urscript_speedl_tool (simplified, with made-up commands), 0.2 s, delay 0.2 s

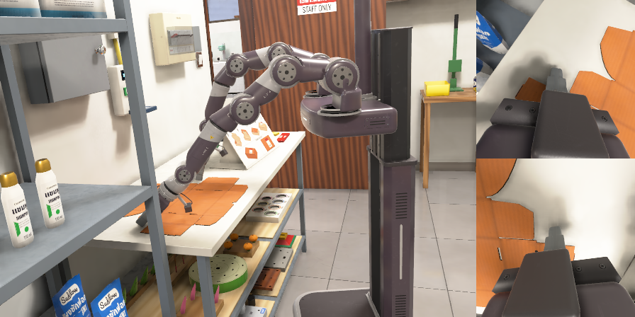R -213 543 1732, -27 96 3, 10 0 99, 0. L -362 540 1296, -73 68 -1, -1 0 100, 0. Base. Camera 1339, -2 27 96, 100 9 0

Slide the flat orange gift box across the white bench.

right: speedl(in_tool([-0.136, -0.032, -0.028, 0.02, -0.30, -0.06]), a=5)
right: rq_move(255)
left: speedl(in_tool([-0.098, -0.054, -0.103, 0.06, 0.00, -0.07]), a=5)
left: rq_move(255)
set_base([0.000, 0.000, 0.00])
